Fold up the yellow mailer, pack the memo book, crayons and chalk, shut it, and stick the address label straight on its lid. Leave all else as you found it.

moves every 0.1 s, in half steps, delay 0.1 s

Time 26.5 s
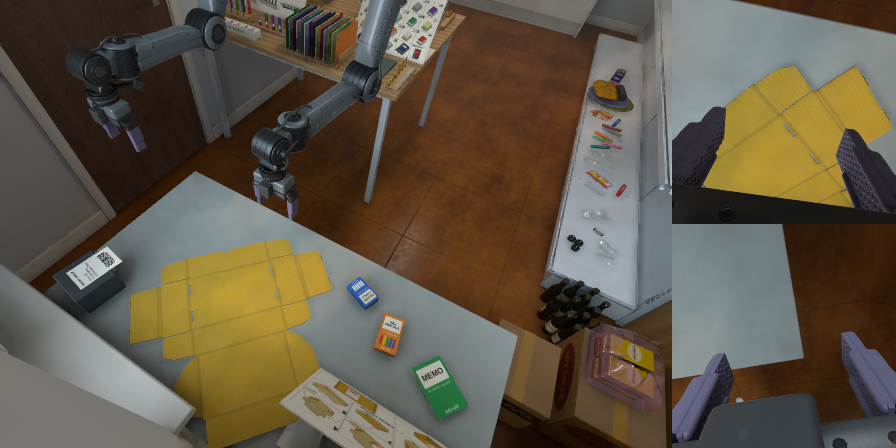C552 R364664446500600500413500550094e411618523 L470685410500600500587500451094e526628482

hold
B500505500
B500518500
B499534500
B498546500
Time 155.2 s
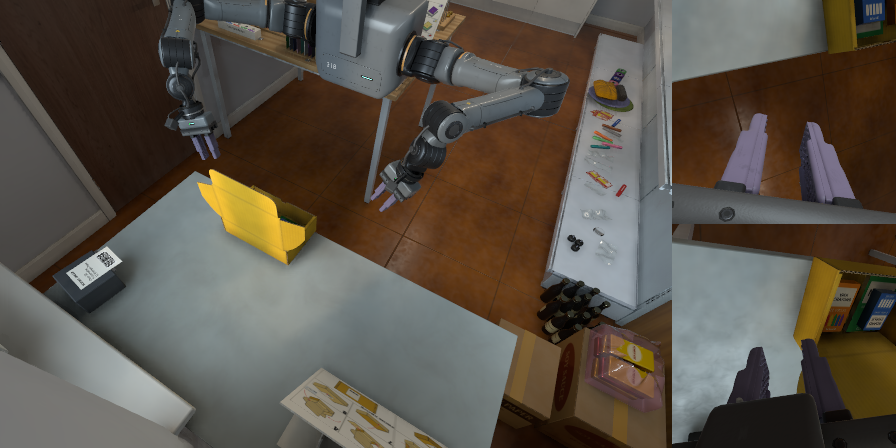C552 R414685459524593472595471488030e391612552 L541680414463593506441471575030e632608446

R501490474495474505500 L464494485494514499500
R500480447492448511500 L429490468490526498500
R497474432489438512500 L410486458488530500500
R499474435489438512500 L412488462488530500500
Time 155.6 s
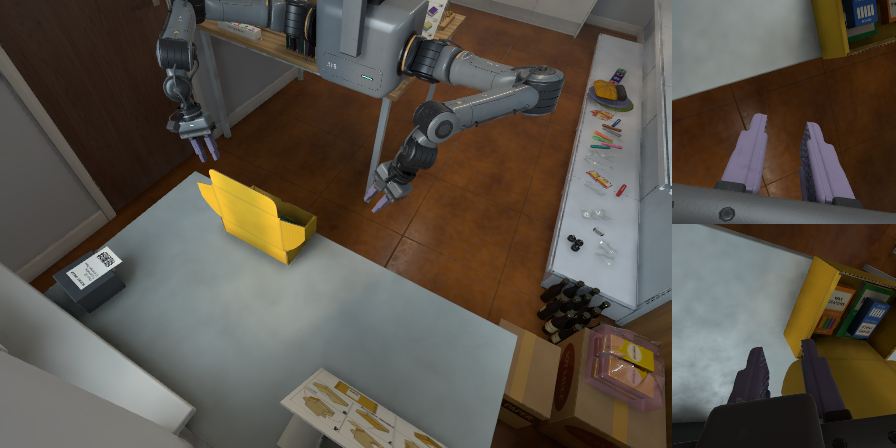C552 R415684454526593474597475507030e393610545 L534679411464593507449475582030e624604441

R503478442491438513500 L417490467488530498500
R504478440489438512500 L417488465488532498500e405468475
R502476437490438510500 L415486463486532499500e403470483
R500478439489440512500 L415488463486530499500
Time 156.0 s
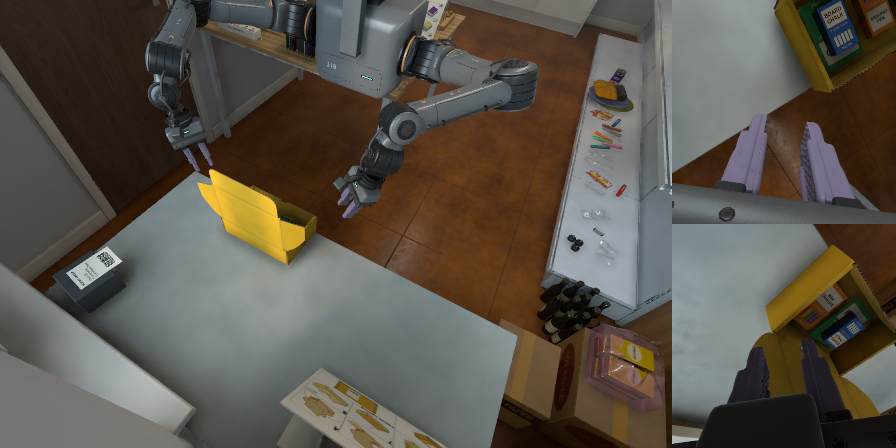C552 R415678440529594480584485553030e403604528 L515677403467594507469483594030e603597434

R501484441489442512500 L417490465488530500500
R500490447492448511500 L417488465488530500500
R501492465495468507500 L419494464488528498500
L427498469488526498500
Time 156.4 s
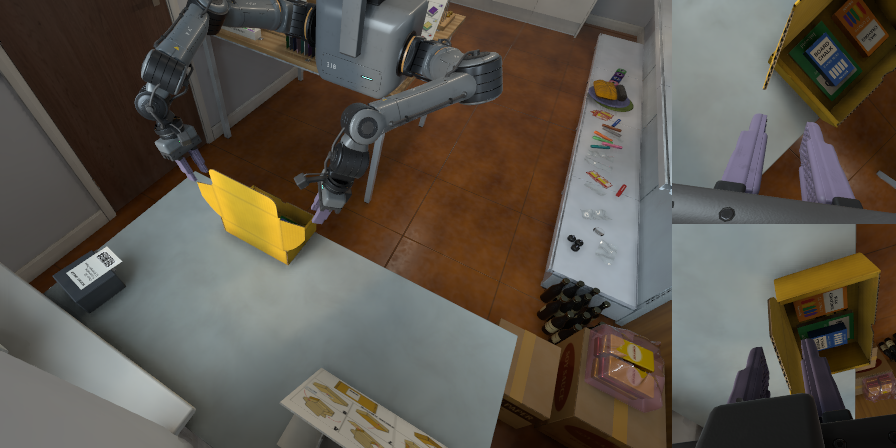C552 R415675428529595486557495582030e420600509 L498675396469595505490491599030e581594432

L454500485492516500500
R500502502500500500500 L485502495
hold
hold
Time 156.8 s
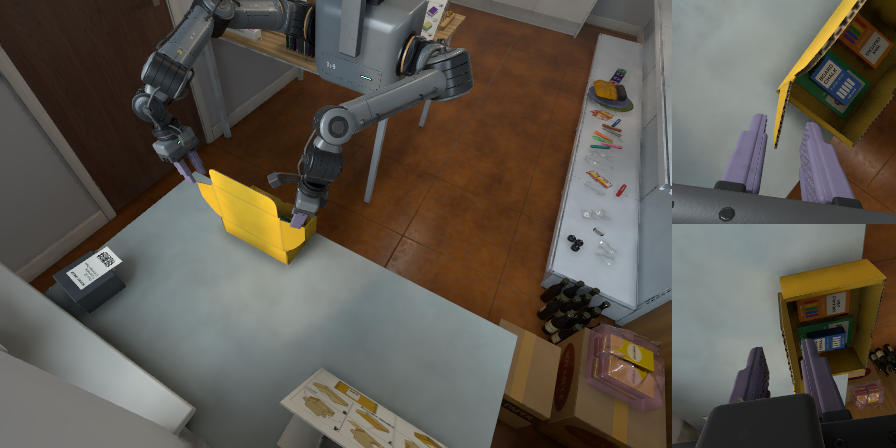C552 R414674425528595487550497587030e422600507 L485674391471596504505498600030e567594433

hold
hold
R500500502
R500500502
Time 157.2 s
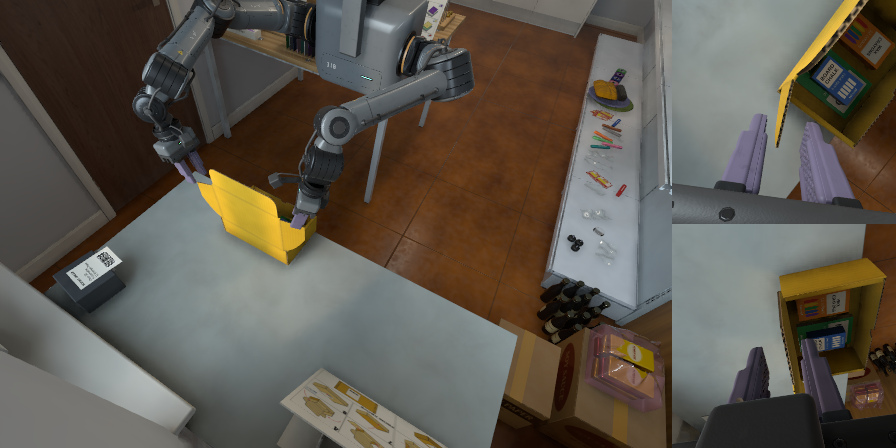C552 R415674425528595487550497587030e422600507 L485674391470595504505498600030e568594433

hold
hold
hold
R507518497 L498518502
